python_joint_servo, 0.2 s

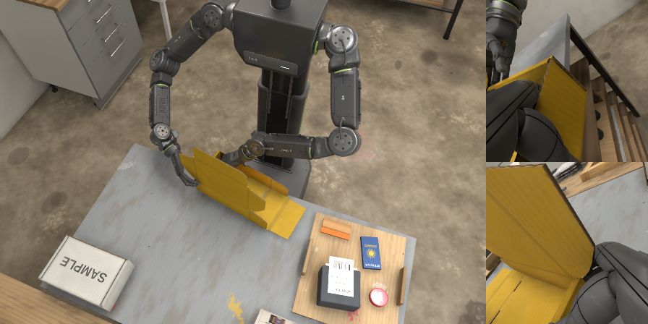R joints 16 45 -38 89 112 -37 9, 478 -134 945, -21 91 -37, 97 14 -20, 66, tips 13 0 104, 17 79 105, 3 79 105, -11 79 102, -23 80 90. L joints 55 26 -102 103 30 -38 34, 375 -55 873, 2 -4 -100, -41 91 -4, 81, tips 13 10 103, 18 -88 105, 3 -87 106, -10 -90 102, -23 -87 86. Torso joints 856. Base. Camera 1042 275 2109, -49 -20 -85, -37 93 -1
right.servo_j([0.283, 0.783, -0.668, 1.550, 1.946, -0.645, 0.152])
right.gripper.move(0.066)
right.move_thumb(0.013, 0.000, 0.104)
right.move_index(0.017, 0.079, 0.105)
right.move_middle(0.003, 0.079, 0.105)
right.move_ring(-0.011, 0.079, 0.102)
right.move_little(-0.023, 0.080, 0.090)
left.servo_j([0.963, 0.448, -1.780, 1.798, 0.524, -0.660, 0.587])
left.gripper.move(0.081)
left.move_thumb(0.013, 0.010, 0.103)
left.move_index(0.018, -0.088, 0.105)
left.move_middle(0.003, -0.087, 0.106)
left.move_ring(-0.010, -0.090, 0.102)
left.move_little(-0.023, -0.087, 0.086)
torso.move(0.856)
base.move(0.000, 0.000, 0.000)

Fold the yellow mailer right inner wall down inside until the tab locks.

right.servo_j([0.231, 0.839, -0.707, 1.660, 1.875, -0.436, 0.282])
right.move_middle(0.004, 0.077, 0.105)
right.move_ring(-0.010, 0.078, 0.102)
left.servo_j([0.971, 0.436, -1.792, 1.780, 0.548, -0.670, 0.585])
left.move_index(0.018, -0.089, 0.104)
left.move_middle(0.003, -0.084, 0.108)
torso.move(0.855)
